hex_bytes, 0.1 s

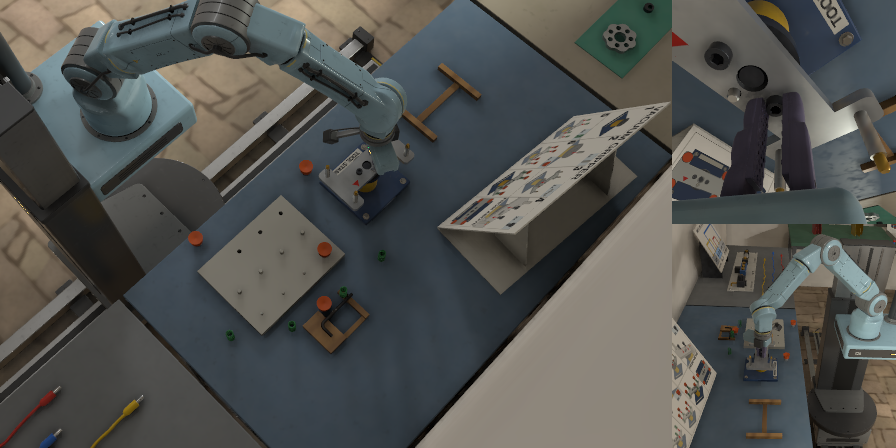R 103 1481 756, 0 100 1, -31 -1 95, 12. Base. Camera 2387, 2 93 37, 100 -2 0

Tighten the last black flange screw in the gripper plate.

7EF8008008067FCAC5FFF800800800
